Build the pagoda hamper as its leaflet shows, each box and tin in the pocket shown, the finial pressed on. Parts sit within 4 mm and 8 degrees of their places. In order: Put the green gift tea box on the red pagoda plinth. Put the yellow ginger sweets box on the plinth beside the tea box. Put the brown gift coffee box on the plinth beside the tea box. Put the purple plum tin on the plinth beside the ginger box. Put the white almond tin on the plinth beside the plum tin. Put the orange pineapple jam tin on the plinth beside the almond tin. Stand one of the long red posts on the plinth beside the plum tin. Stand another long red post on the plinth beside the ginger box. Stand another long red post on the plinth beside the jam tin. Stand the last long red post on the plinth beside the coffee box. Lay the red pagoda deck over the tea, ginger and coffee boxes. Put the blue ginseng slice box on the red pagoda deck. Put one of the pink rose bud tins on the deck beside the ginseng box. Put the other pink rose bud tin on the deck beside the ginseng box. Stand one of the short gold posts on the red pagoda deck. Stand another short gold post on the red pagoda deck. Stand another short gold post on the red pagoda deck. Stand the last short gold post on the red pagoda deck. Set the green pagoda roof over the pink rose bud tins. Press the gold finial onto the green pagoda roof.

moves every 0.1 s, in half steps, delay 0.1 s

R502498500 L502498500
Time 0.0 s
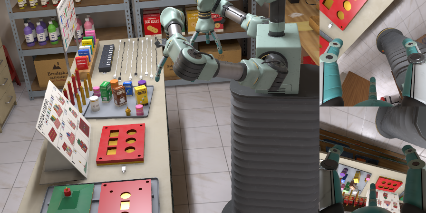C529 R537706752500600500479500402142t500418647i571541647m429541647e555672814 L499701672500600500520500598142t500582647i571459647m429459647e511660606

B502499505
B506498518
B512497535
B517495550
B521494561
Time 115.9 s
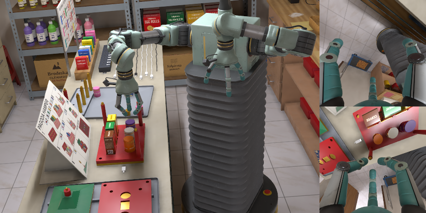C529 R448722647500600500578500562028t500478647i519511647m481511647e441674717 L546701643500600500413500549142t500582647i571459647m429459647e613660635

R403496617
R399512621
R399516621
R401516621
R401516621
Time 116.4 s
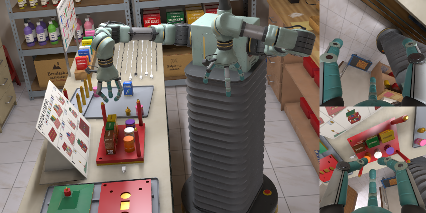C529 R427721673500600500578500562028t500478647i519511647m481511647e427674742 L545701643500600500413500549142t500582647i571459647m429459647e613660635

R401516619
R401516619
R401518619
R401516621
R403516619500500500500
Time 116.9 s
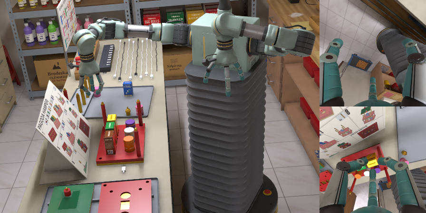C529 R404725700500600500578500562028t500478647i519511647m481511647e421678767 L545701643500600500413500549142t500582647i571459647m429459647e613660635

R403516619
R401516619
R401516619
R403516619
R405516616
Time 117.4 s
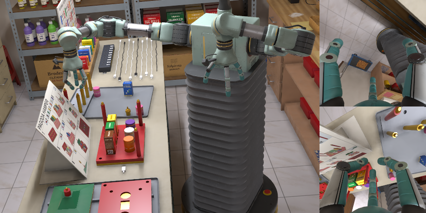C529 R380730727501600499578500562028t500478647i519511647m481511647e420682784 L545701643500600500413500549142t500582647i571459647m429459647e613660635

R417516604
R432516585
R457524556
R479532529
R494524510
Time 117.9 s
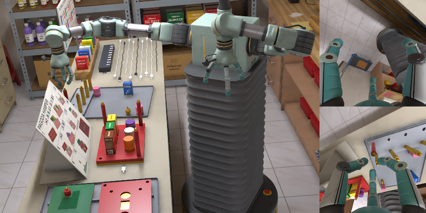C529 R362734748501600500578500562028t500478647i519511647m481511647e421684787 L545701643500600500413500549142t500582647i571459647m429459647e613660635

hold
hold
hold
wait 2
R506496500
R508496498
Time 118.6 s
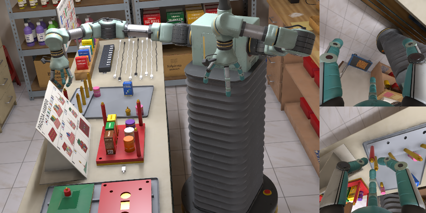C529 R361738750500600500578500562028t500478647i519511647m481511647e420685788 L545701643500600500413500549142t500582647i571459647m429459647e613660635

hold
hold
hold
R506518498
R506542496
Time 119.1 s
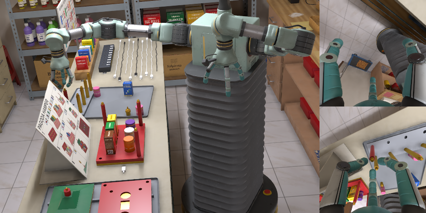C529 R362738749500600500578500562028t500478647i519511647m481511647e421685788 L545701643500600500413500549142t500582647i571459647m429459647e613660635

R506560498
R504560500
R504548500
R504536500
R504518500
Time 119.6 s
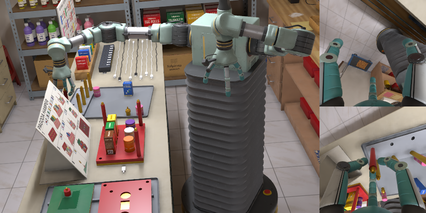C529 R362751748500600500578500562028t500478647i519511647m481511647e420690789 L545701643500600500413500549142t500582647i571459647m429459647e613660635

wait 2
R504496502
hold
Rt500505500i496498500m504498500
Rt500506500i495497500m505497500
Rt500506500i495497500m505497500
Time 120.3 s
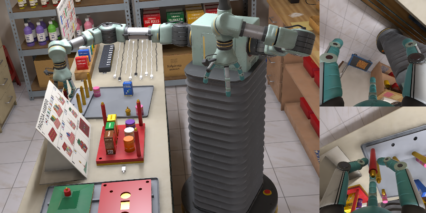C529 R362753748500600500578500562024t500481647i518510647m482510647e420691789 L545701643500600500413500549142t500582647i571459647m429459647e613660635

Rt500506500i495497500m505497500
Rt500506500i495497500m505497500
Rt500503498i496498498m504498498
Rt500508495i489493493m511494493
Rt500513492i482490488m518490488
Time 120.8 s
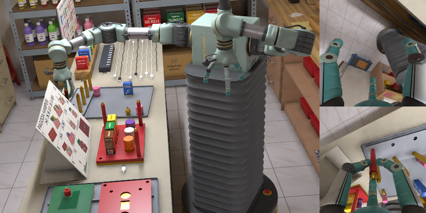C529 R362753748500600500578500562014t500486647i514508648m486508647e420691789 L545701643500600500413500549142t500582647i571459647m429459647e613660635

R504492502t500515492i480489487m519489488
R504478502
R504460502
R510446510
R521440519
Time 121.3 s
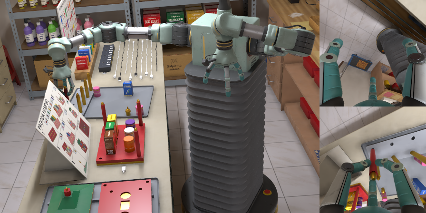C529 R362749749500600500578500562012t500487646i513507646m487507646e420690789 L545701643500600500413500549142t500582647i571459647m429459647e613660635

R540442542
R559448555
R580448550
R595446530
R602444499
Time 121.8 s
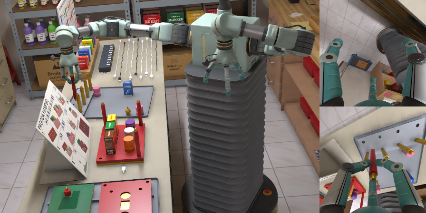C529 R373737758500600500578501562012t500487646i513507646m487507646e424689803 L545700643500600500413500549142t500582647i571459647m429459647e613660635

R599448479
R581458470
R557468473
R531482487
hold
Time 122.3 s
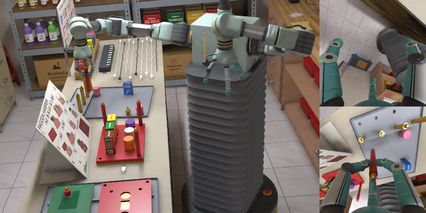C529 R391728754500600500578500562012t500487646i513507646m487507646e427691810 L545701643500600500413500549142t500582647i571459647m429459647e613660635

R506496500
hold
hold
hold
B505502502
B513506505
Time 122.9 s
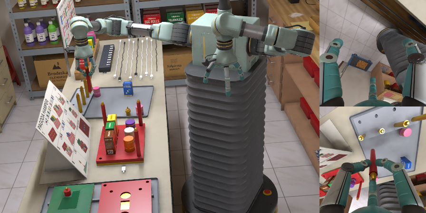C529 R392728753500600500578500562012t500487646i513507646m487507646e427691810 L545701643500600500413500549142t500582647i571459647m429459647e613660635

Rm519491489 B523511509
B532516513
B541520517
B547522519
B552524520
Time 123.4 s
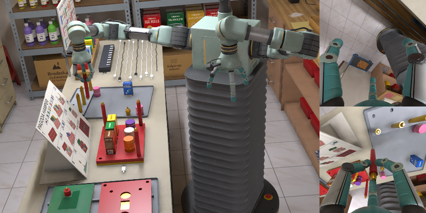C529 R391728733500600500576500565012t500487646i513507646m487507646e424690790 L549700629500600500411500546142t500582647i571459647m429459647e616661623

B554526522
B556527522
B555527522
B552526521
B547523520
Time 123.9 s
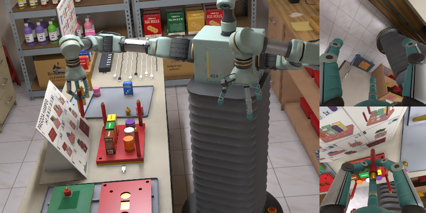C529 R391728689500600500571500570012t500487646i513507646m487507646e420691749 L556701597500600500408500539142t500582647i571459647m429459647e625660596

B542520517
B535516514
B526512510
B516507506
hold
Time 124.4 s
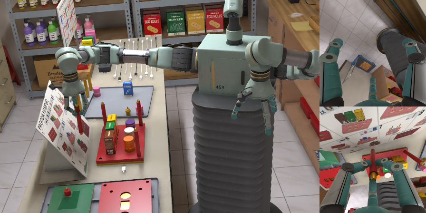C529 R394728656500600500567500574012t500487646i513507646m487507646e419691719 L565701574500600501406500534142t500582647i571459647m429459647e632660578

hold
hold
hold
hold
hold
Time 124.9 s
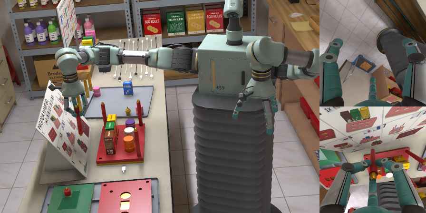C529 R394727655500600499567500575012t500487646i513507646m487507646e419691717 L565700574500600500406500534142t500582647i571459647m429459647e633660576

hold
hold
hold
R518496493
R535496480
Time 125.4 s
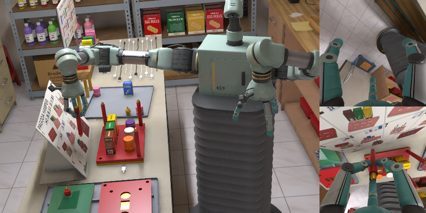C529 R394728654500600500566500575012t500487646i513507646m487507646e419691717 L565701573500600500406500534142t500582647i571459647m429459647e633660576

R562504459
R580512448 L504500498
R584522446
R574528457
R549538472
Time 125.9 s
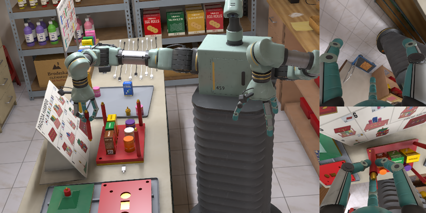C529 R407730646500600500566500575012t500487646i513507646m487507646e418690713 L565701572500600500406500534142t500582647i571459647m429459647e633660576

R525546487
R510540498
R504526502
R502510502
hold
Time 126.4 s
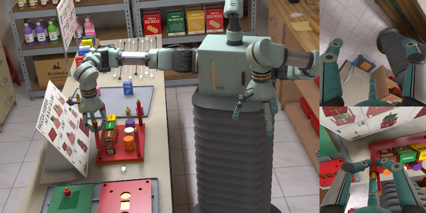C529 R413739642500600500567500575012t500487646i513507646m487507646e418691711 L565701573500600500406500534142t500582647i571459647m429459647e633660576

hold
hold
hold
R504506500
R506516500
R506526500
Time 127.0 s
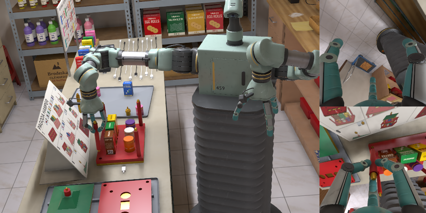C529 R413740642500600500567500575012t500487646i513507646m487507646e418691711 L565701573500600500406500534142t500582647i571459647m429459647e633660576

R504526500
R502526502
R502526502
R502524502
R504522502
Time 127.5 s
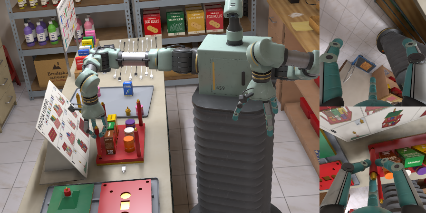C529 R414747641500600500567500575012t500487646i513507646m487507646e418692712 L565701573500600500406500534142t500582647i571459647m429459647e633660576

R502518502
R504516502
R502510500
hold
hold
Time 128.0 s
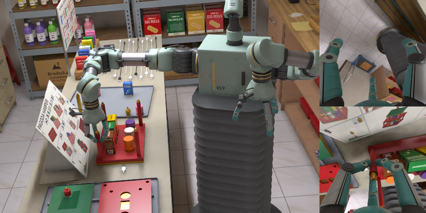C529 R414752641500600500567500575012t500487646i513507646m487507646e418693712 L565701573500600500406500534142t500582647i571459647m429459647e633660576

Rt500513493i480490487m519491488
hold
Rt500510495i485493491m515493492
Rt500503499i495497498m505497498
Rt500499500i501500500m499500500
Rt500498500i501501500m498501500
Rt500497500i502501500m497502500
Rt500496500i503502500m497502500
Rt500488500i510506500m490506500
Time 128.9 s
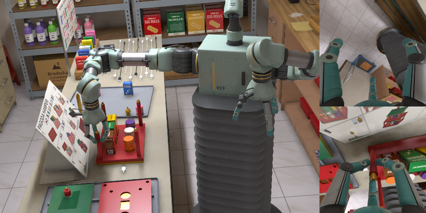C529 R414752641500600500566500575017t500485646i515509647m485509646e418693712 L565701573500600500406500534142t500582647i571459647m429459647e633660576

Rt500480500i516510500m484509500
Rt500475500i521512500m479512500
Rt500474500i523513500m477514500
Rt500474500i524514500m476514500
Rt500475500i523513500m477513500
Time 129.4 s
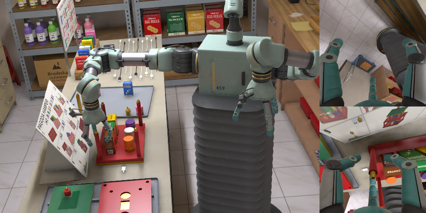C529 R414752641500600500566500575070t500456647i537521647m463521647e418693712 L565701573500600500406500534142t500582647i571459647m429459647e633660576

hold
hold
hold
hold
hold
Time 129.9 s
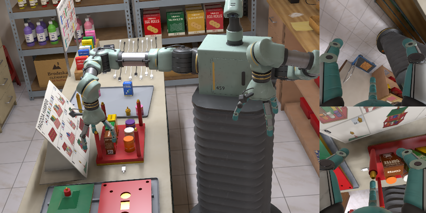C529 R414752641500600500567500575121t500431647i559534647m441534647e418693712 L565701573500600500406500534142t500582647i571459647m429459647e633660576

hold
R502492502
R502472502
R502444502
R504406498
R506380492
R511378475500504502500e496460452
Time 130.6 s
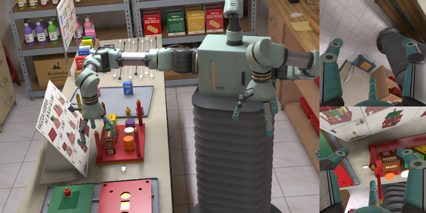C529 R413744641500600500567500575121t500431647i559534647m441534647e418692712 L565701573500600500406500534142t500582647i571459647m429459647e633660576

R518396453500512500500e495454434
R526438423500520500500e496456412
R533482396502528500500
R538526378502534500500
R540554370500542500500
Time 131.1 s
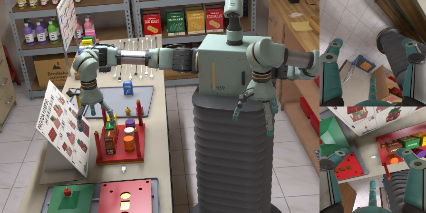C529 R417725629500600500574500567121t500431647i559534647m441534647e417683697 L565701573500600500406500534142t500582647i571459647m429459647e633660576

R540570368498546500500
R540574366498548502500
R542574366498550500500
R542574366498550500500
R540574368498548500500
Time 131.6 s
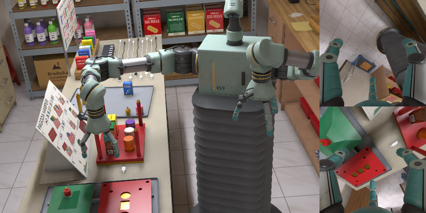C529 R426740598500600501593500538121t500431647i559534647m441534647e421687668 L565701573500600500406500534142t500582647i571459647m429459647e633660576

R540572370498542502500
R537570380498536502500
R533564396498528502500
R521558431498518502500
R510550463
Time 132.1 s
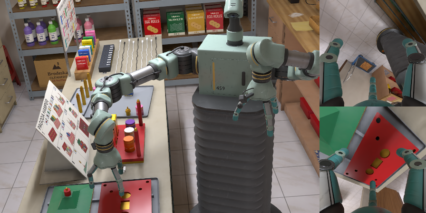C529 R434756569501600501600499507121t500431647i559534647m441534647e435697640 L565701572500600500406500534142t500582647i571459647m429459647e633660576

R502532490
hold
R500500502498500500500
hold
hold
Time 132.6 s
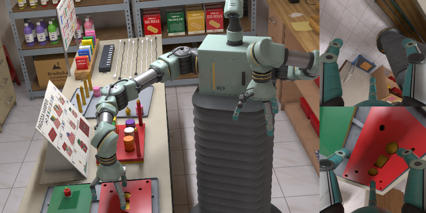C529 R435763564500600500600500503121t500431647i559534647m441534647e439701635 L565701573500600500406500534142t500582647i571459647m429459647e633660576

R500514502498502500500
R496530502
R496544502
R498542502
R500536502
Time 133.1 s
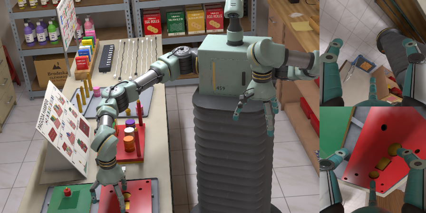C529 R434768564500600500600500502121t500431647i559534647m441534647e439704635 L565701573500600500406500534142t500582647i571459647m429459647e633660576

R500526502
hold
R502504504
hold
hold
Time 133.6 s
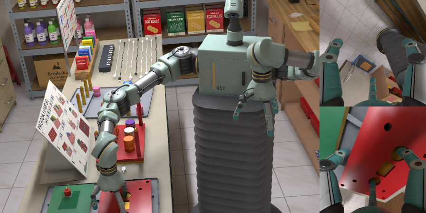C529 R434774564500600500600500502121t500431647i560534647m441534647e440707635 L565701573500600500406500534142t500582647i571459647m429459647e633660576

hold
Rt500507500i496498500m504498500
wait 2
Rt500498500i495498500m504498500
Ri495497500m504497500
Ri495497500m504497500
Ri494497501m505497500
Ri494497501m505497500
